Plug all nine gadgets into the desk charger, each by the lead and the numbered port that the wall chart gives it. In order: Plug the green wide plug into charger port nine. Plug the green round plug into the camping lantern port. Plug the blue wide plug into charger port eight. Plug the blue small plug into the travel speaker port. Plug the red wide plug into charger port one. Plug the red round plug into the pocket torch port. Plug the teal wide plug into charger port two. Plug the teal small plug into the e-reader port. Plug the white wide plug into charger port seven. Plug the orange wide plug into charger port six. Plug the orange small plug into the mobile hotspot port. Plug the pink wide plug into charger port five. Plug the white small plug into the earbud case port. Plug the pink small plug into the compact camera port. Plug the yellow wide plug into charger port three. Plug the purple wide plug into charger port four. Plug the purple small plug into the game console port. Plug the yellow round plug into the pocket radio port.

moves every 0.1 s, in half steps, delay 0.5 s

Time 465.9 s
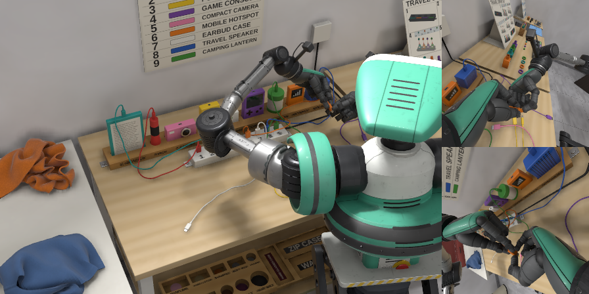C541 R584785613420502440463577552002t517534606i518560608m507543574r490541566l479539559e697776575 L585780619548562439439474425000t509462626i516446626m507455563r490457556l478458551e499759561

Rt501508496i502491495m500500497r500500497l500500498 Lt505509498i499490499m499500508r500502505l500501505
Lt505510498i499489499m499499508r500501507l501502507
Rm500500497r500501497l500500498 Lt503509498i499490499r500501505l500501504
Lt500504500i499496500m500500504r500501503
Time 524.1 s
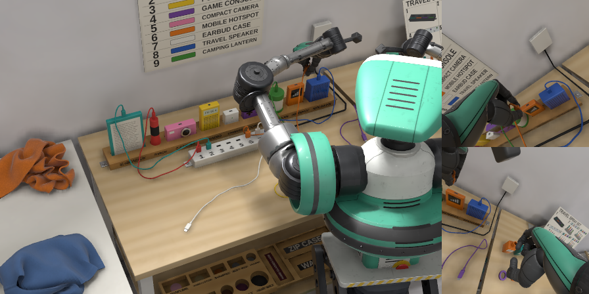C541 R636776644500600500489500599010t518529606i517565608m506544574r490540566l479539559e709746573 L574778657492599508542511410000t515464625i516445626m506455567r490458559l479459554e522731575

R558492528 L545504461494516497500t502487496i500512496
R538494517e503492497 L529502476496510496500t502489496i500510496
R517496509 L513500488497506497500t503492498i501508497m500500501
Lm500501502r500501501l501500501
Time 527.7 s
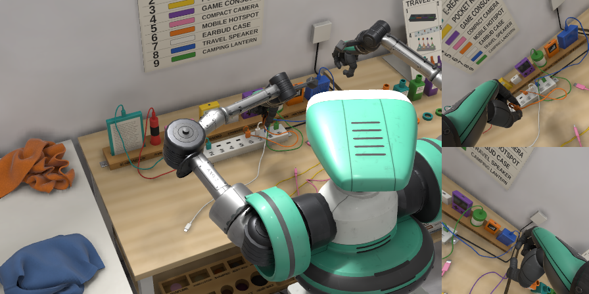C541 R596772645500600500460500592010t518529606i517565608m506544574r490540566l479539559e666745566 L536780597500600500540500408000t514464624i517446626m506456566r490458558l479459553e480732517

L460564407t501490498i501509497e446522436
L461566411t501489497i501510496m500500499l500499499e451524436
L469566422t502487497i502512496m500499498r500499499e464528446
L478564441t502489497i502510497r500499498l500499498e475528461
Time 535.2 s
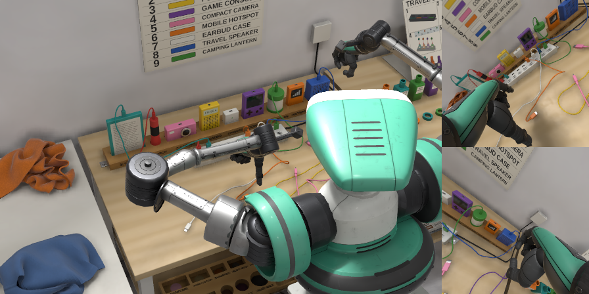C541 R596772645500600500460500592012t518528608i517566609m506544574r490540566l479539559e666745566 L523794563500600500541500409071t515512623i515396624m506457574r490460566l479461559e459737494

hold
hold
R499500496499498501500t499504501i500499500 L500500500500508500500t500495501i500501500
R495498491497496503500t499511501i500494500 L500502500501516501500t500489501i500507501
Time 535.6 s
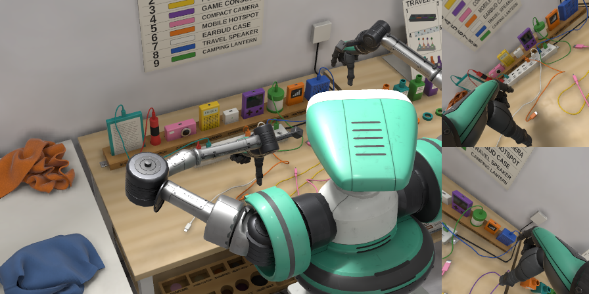C541 R596772645500600500460500592065t518493625i515604624m506544574r490540566l479539559e666745566 L523794563500600500541500409071t515512623i515396624m506457574r490460566l479461559e459737494

R488498484494492505500t500516501i500491500 L500506500501528501500t500485501i500511501
R483496475491488508500t500513500i500492499 L499508499500538500500t500487497i500508500
R478498471488484508500t500512500i500491499 L497510500500548500500t500489490i500505498
R476496468487482509500t500513500i500489500 L499512499500556500500t501488483i500507490
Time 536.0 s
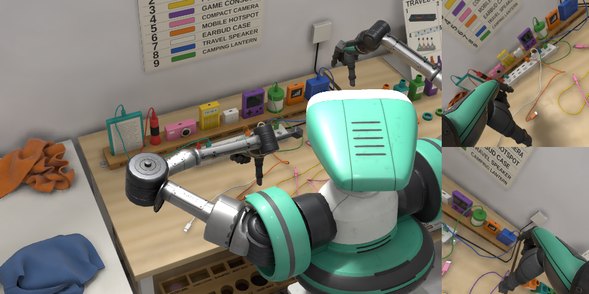C541 R596772645500600500460500592069t516488623i515601625m506544574r490540566l479539559e666745566 L523794563500600500541500409071t515512623i515396624m506457574r490460566l479461559e459737494

R473496465485482511500t500513500i500487500 L499514499501558499500t501491486i500510484
R474496464485482511500t500511500i500488500 L499512499500560497500t501489492i501510484e486506458
R474496464487482512500t500509500i500488500 L499512501501560499500t501489497i501510491e491502470
R474496464487482512500t500508500i500489500 L499512501500560500500t500495499i501510497
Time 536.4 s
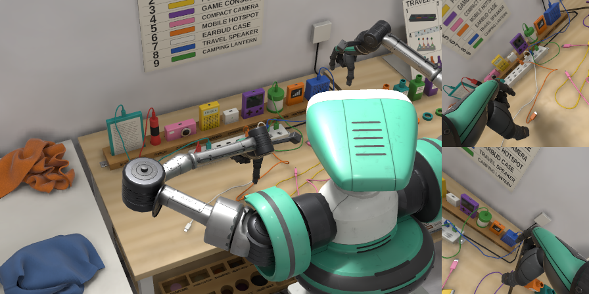C541 R594772642497600496455502589049t515504624i515591626m506544574r490540566l479539559e666746566 L523795563500600500524500403049t515497624i515409626m506457574r490460566l479461559e457739490

R474500464485482511500t500507500i500495500 L499514499500560500500t500498500i501505500
R473496465485480511500t500503500i500496500 L499512501500560500500i501505500
R473496465485480511500t500499500i500499500 L497512500501560499500
R474498467485482511500t500504499i500493499m500500499r500500499 L499512499500560500500t500499500i500502500
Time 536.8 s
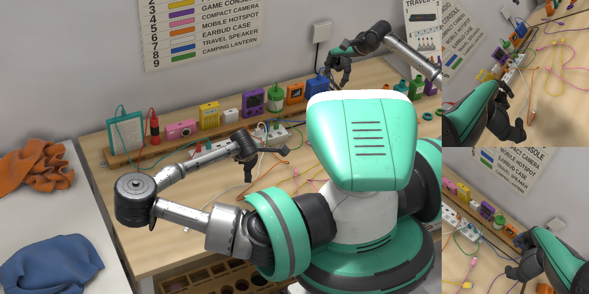C541 R589771634491599486444507583027t515518624i515576625m506544574r490540566l479539559e666746566 L523798563500600500484500401029t516483607i516421611m506457574r490460566l479461559e454741482

R474498467485482511500t500502500i500499500m500500501r500501500 L499512499500560500500t500500499i500502499
R474496467487482512500t500505499i500495499m500500499r500500499 L500514500500560500500t500496498i500505498m500500498r500500499l500500499
R473498465487482512500t500500501i500502500m500500501r500500501 L500514500500562500500t500500499i500501500m499500500r499500500l501500500
R473498465485482511500t500499500 L500514500500562500500t500497500i500502500m500500499r500500499l500500499
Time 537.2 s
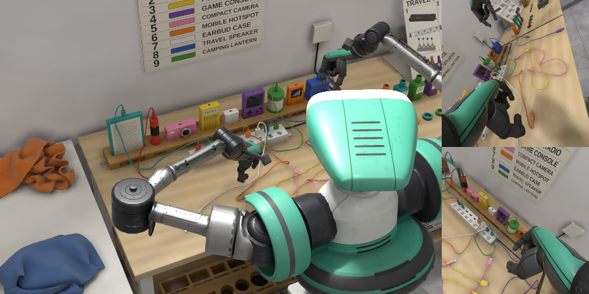C541 R583770627486596476433509574014t515527624i515567626m506544574r490540566l479539559e666747566 L522801563500600500445500417018t517477607i517430608m506457574r490460566l479461559e453742479

R473498465485482511500 L500514500500560500500t500500501i499497501m500500501r500500501l500500501e516514540
R473498465485482511500 L497514500500560500500e518510543
R473498465485482511500 L497512500500560500500
R473498465484482512500e487504507 L500512500500560500500i500499500
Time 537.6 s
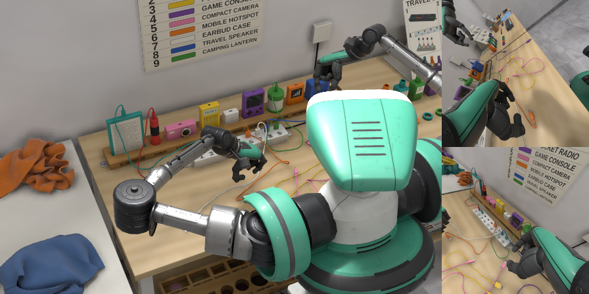C541 R578770619483592464424510564010t515529624i515563625m506543574r490540566l479539559e664749567 L522803563500600500415500447015t517475606i517434607m507457574r490460565l479461559e454746482

R473498465485482514500 L500512500499560501500
R473496465487482512500 L500512500499560501500
R473498462485482511500 L500514500500560500500
R472498464485480511500 L500514500500560500500e532504546
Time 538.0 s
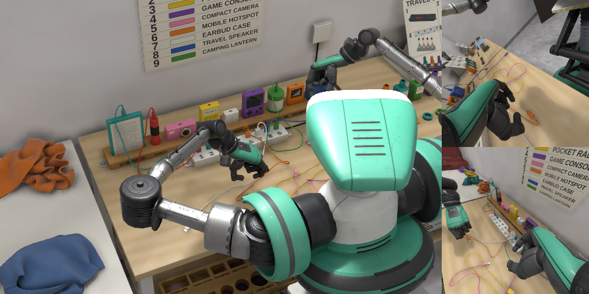C541 R572769612481586453416510553011t515528624i515565625m506544575r490540567l479539559e662751569 L522806563500600500401500487014t517474606i517433608m506457574r490460566l479461560e457749490

R472500464485480511500 L500512500501560501500e534500545
R474498467488482511500 L500512500500558503500e534500542
R477498469488484511500 L500510500499554501500e531502534
R480500472488486508500 L499510499499546501500e529502531
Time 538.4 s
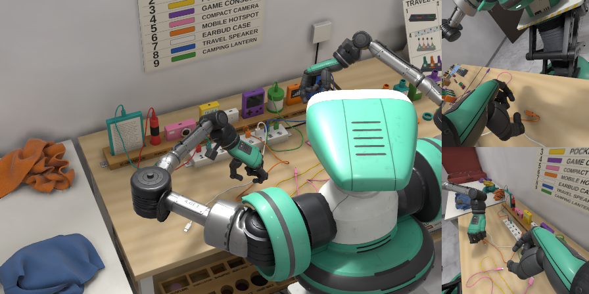C541 R567769604481580443409507540011t515528624i515565625m506544575r490540567l479539559e659752570 L522809563500600500404500529015t517474606i517432608m506457574r490460566l479461560e462752499

R484498480491490505500 L499506499500534500500e519500521
R489498485496494504500 L500506500500522500500
hold
R499500499
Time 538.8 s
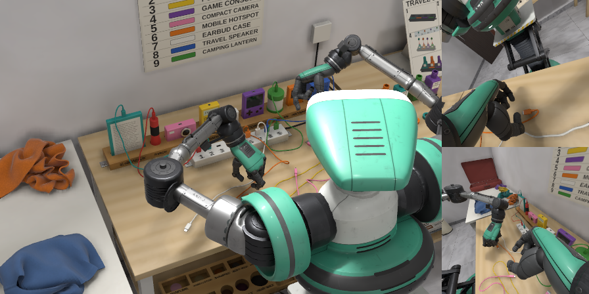C541 R561768597483572433404503527011t515528624i515565625m506544575r490540567l479539559e654755572 L522812563500600500424500565015t517474606i517432608m506457574r490460566l479461560e468753508

R500500500
hold
hold
L500506497
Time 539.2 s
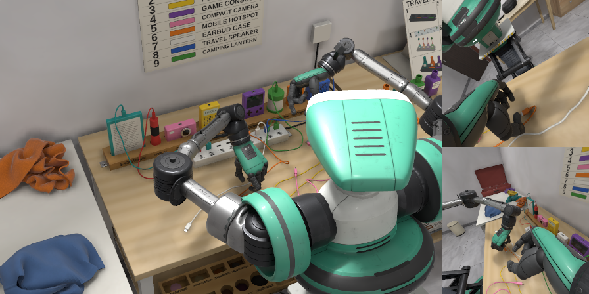C541 R558768592486567427402500520011t515528624i515565625m506544575r490540567l479539559e652757573 L522813563500600500444500583015t517474606i517432608m506457574r490460566l479461560e473754513

L500514497501496501500
L502526496501494501500
L503534497500492500500
L503540497500494500500
L503538497500494500500
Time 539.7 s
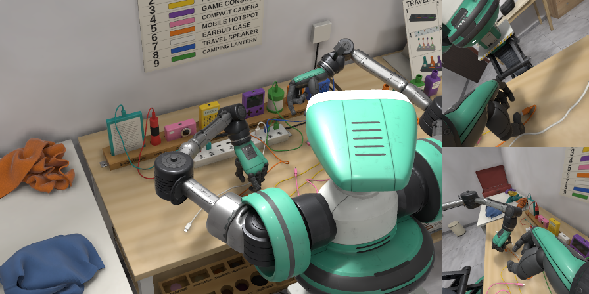C541 R558768592485567427402500520011t515528624i515565625m506544575r490540567l479539559e651758573 L522813563500600500445500583015t517474606i517432608m506457574r490460566l479461560e473754513

L501530499
L499522499
L500514500
L501510499
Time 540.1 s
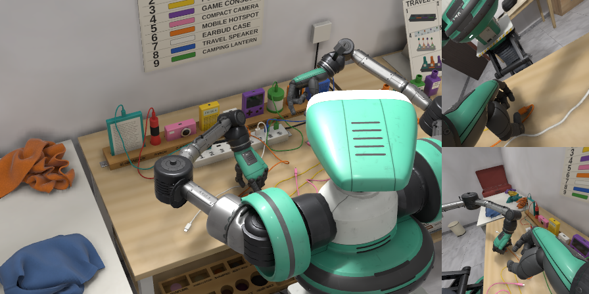C541 R558768592485567427402500520011t515528624i515565625m506544575r490540567l479539559e651758573 L522819562500600500441500581015t517474606i517432608m506457574r490460566l479461560e473756513

L501508499
hold
L501508499t500500501
hold
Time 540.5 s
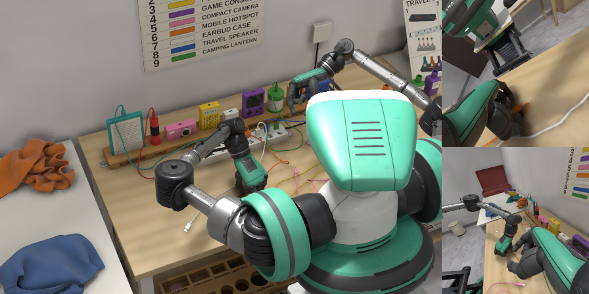C541 R558768592485567427402500520011t515528624i515565625m506544575r490540567l479539559e651758573 L522825562500600500439500580015t517474606i517432608m506457574r490460566l479461560e473759512

hold
L497504503t500498501i500503500
L494502505t500501501i501505500e504494504
hold
Li501505500
Li500505500
Li500505500
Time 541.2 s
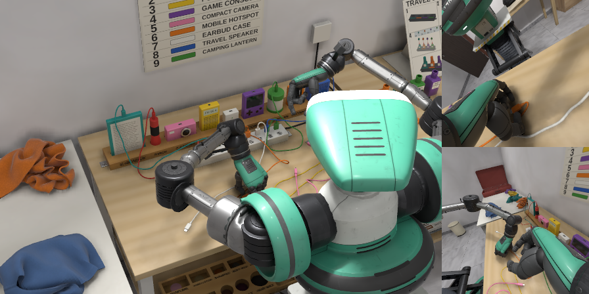C541 R558768592485567427402500520011t515528624i515565625m506544575r490540567l479539559e651758573 L522826562499600501439499579015t517474605i517432608m506457574r490460566l479461560e473760512

L499502501i500505500
Li501505500
Li501505500
Li501505500
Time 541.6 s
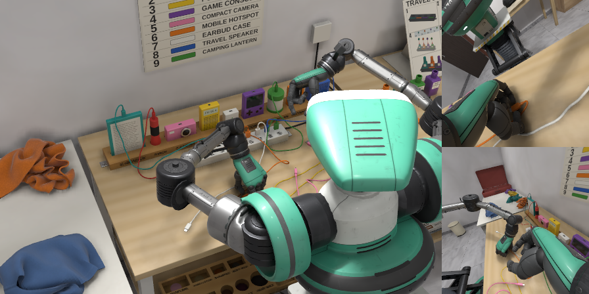C541 R558768592485567427402500520011t515528624i515565625m506544575r490540567l479539559e651757573 L522826563499600500440499580010t517472605i518437608m506457574r490460566l479461560e474759513

Li501505500
Lt500502501i500501499
L499500501t500498501i500503498m500500499r500500499l500500499
L499496501t501494499i501506496m500500497r500500497l501500497
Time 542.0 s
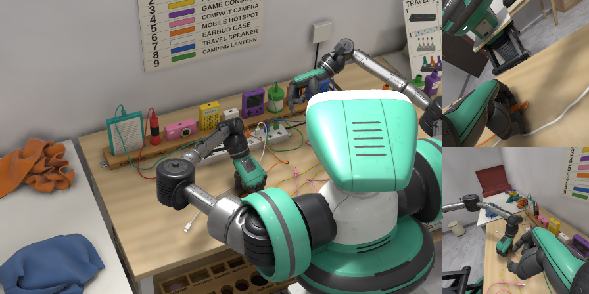C541 R558768592485567427402500520011t515528624i515565625m506544575r490540567l479539559e651758573 L522826563500600500440500580007t517472605i519443608m506457574r490460566l479461560e474759513

L500486500t501492498i502509495
L499472499t501491497i502510494m500500497r500500497l501500497
R500498497 L500456500499498499500t500491496i502512493m500500497r500500497
R499496496 L501444501499494499500i503512492m500500497r500500497l500500498
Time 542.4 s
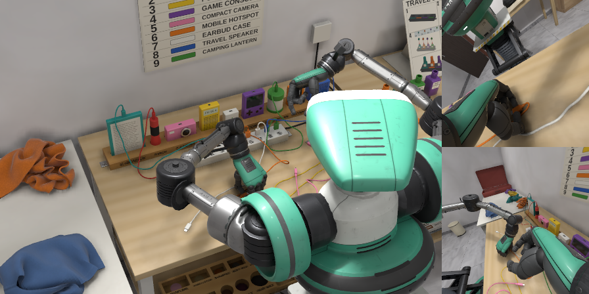C541 R558768592485567427402500520011t515528624i515565625m506544575r490540567l479539559e651757573 L522826563500600500440500580005t517473605i520448608m506457574r490460566l479461560e474759513

R495494494 L504442502496484498500m500500497r500500497l500500498
R493492493 L504448504493472498500e489478491
R493488490 L505462506490460498500i503513492m500500497r500499497l500499498
R492486488 L507474507489452497500
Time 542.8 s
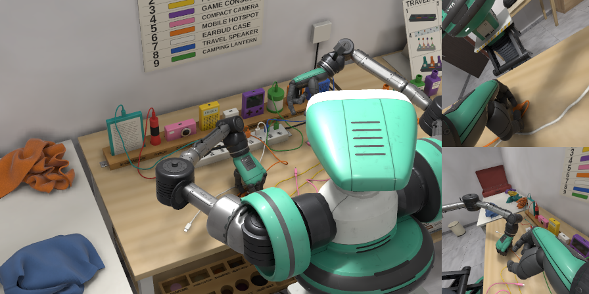C541 R558768592485567427402500520011t515528624i515565625m506544575r490540567l479539559e651758573 L521823563500600500440500580002t519469607i518446609m506457571r490460563l479461557e473758513

R491484487 L510484507487446495500
R489484488 L511486509487442495500t500493494m500499498r499499498l500499498
R491484487 L510488507487442495500e477498472
R491484487 L508488509487442495500e476494471
